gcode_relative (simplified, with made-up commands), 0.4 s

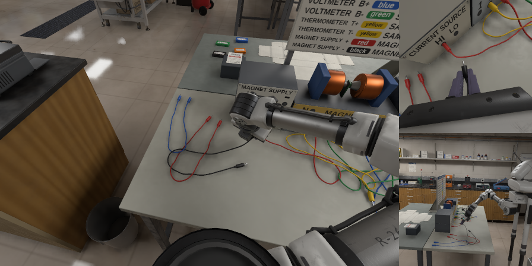R 721 -76 81, 44 -25 -86, -49 -87 1, 12. Base. Head 12 49. Camera 246 16 594, 65 14 -75, 21 -98 0

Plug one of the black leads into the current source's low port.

G91 G1 X32.1 Y-43.4 Z-21.1 A0.3 B-0.1 C22.2 S0.0
